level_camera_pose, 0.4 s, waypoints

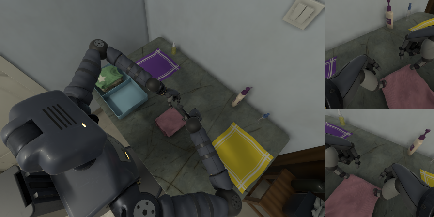R 127 809 343, -33 92 20, 71 10 70, 18, tips 15 24 124, 15 71 125, 7 43 74, -10 40 66, -21 39 59. L 59 809 423, 14 92 -36, -81 -10 -57, 19, tips 15 -24 125, 15 -71 125, 6 -44 74, -10 -40 66, -22 -39 59. Base. Camera 876, -2 90 44, 100 2 0
R532702336467592520571510570018t500500500i500500500m500500500r500500500l500500500 L515702356514592464419490443019t500500500i500500500m500500500r500500500l500500500 B500500500

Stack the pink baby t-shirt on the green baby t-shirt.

R533712337469592521572509569018 L515712357515592465419491442019i500501500l501500500
